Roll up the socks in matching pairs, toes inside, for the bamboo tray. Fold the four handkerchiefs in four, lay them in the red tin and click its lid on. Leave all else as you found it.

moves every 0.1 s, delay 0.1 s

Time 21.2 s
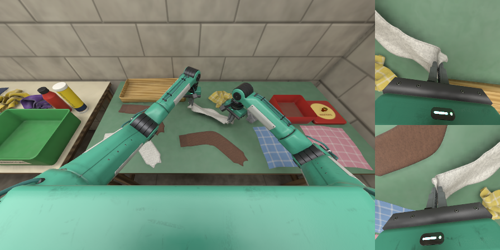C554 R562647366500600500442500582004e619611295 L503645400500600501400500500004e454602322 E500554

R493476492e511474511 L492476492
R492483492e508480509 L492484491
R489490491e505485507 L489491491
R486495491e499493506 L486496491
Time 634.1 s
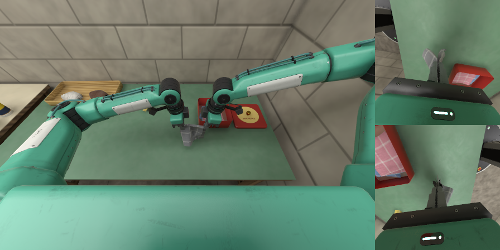C554 R521622336485599499501499400003e614529320 L493621336517599499499501600004e396585321 E500554

R534501510490500496500e514504492 L532499510491500499500
R534500511490500496500e512505493 L533499511490500499500
R532501511490500497500e511508494 L532499511490500499500
R530502511490500498500e510509495 L530500510490500499500
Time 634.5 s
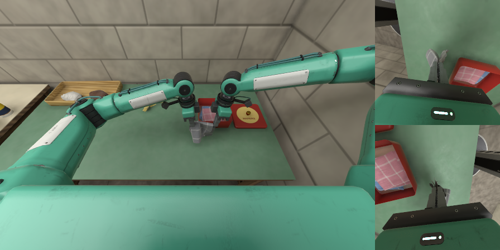C554 R535622341490598484501484401003e620531317 L507621341519597485499515599004e409587326 E500554

R529503510490500499500 L528501510491500500500
R527503510491500499500 L526503510491500500500
R526504511491500499500 L526505511491500500500
R521506512493500500500 L520507512493500500500
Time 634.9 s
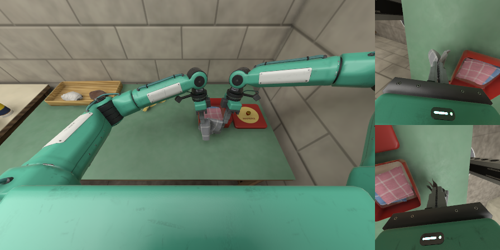C554 R547624346491595470501470404003e624535314 L519622346519594471499529596004e423587329 E500554

R514507513495500500500 L514507513495500500500
R507508515e490506509 L507508515
R503510518 L503510517
R501512520 L501513520
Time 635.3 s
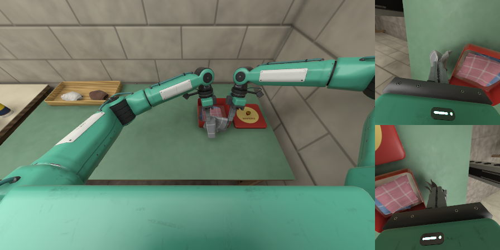C554 R554627352491592463500463407003e623538315 L526626352519591463499537593004e433587330 E500554

R501514521 L501514521
R501514521 L501514520
R500513520 L500513520
R499511518502500499500 L499511518502500499500
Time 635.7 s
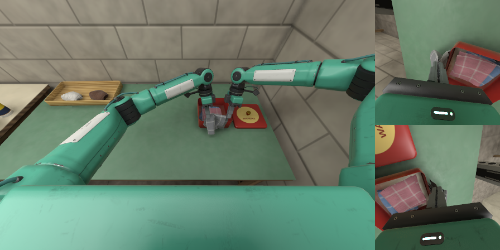C554 R555633361491592463500462407003e618543319 L527632361519591463499537593004e439587330 E500554

R499510517503500499500e487507509 L498509517503499500500e509495501
R499508517504500500500e489505507 L499509517504500500500e509493501
R500508516505500500500e491506506 L499508517506500500500
R500508516506500500500e492505505 L499508516506500500500
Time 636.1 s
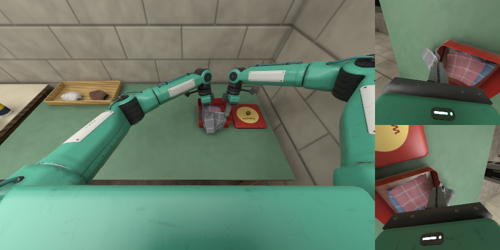C554 R555638369492594466500466406003e614546322 L527637369519592466499534594004e443586330 E500554

R499508516506500500500 L499508516506500500500
R499508517506500500500 L499508516506500500500
R500508517506500500500 L499508516506500500500
R499508516506500500500 L499508517506500500500
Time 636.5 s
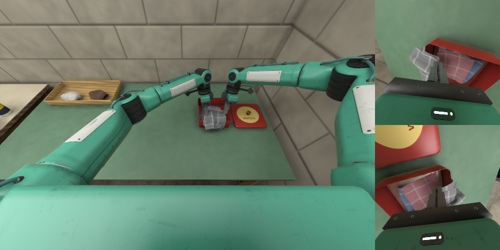C554 R555641376492596473501473404003e612547324 L527640377519595474499526596004e445584331 E500554

R499507516505500499500 L499508516505500500500
R499508515505500499500 L499508515505500499500
R499508515505500500500 L499508514505500500500
R500509514504500500500 L499509514504500500500
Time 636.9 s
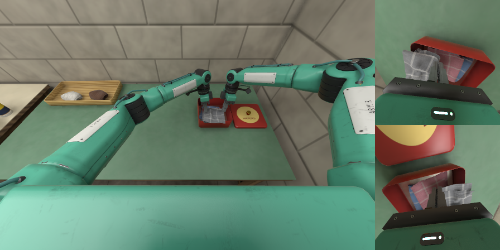C554 R555645383492598480500480402003e609550325 L527644384519596481499519598004e448584330 E500554

R500509514504500500500e489507505 L499509513504500500500
R500510513504500500500 L499510513504500500500
R499509512504500500500 L499510512504500500500
R499509510503500500500 L498509510503499500500
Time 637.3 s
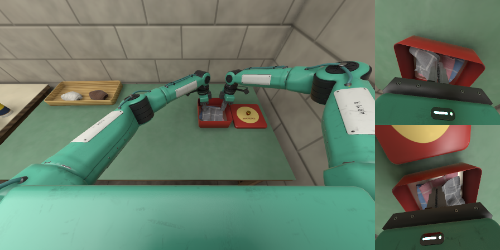C554 R555650390492599486501486401003e606553327 L527649390519597487500514599004e453584330 E500554

R499509508503500499500 L499508508503500500500
R499508505503500499500 L499507505503500500500
R499505503503500500500 L498506502503500500500
R499502501
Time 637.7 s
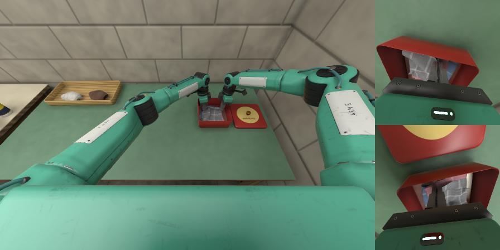C554 R555654394492599490501490400003e603556328 L526653394519598490499510600004e457585329 E500554

L499499499
hold
hold
hold
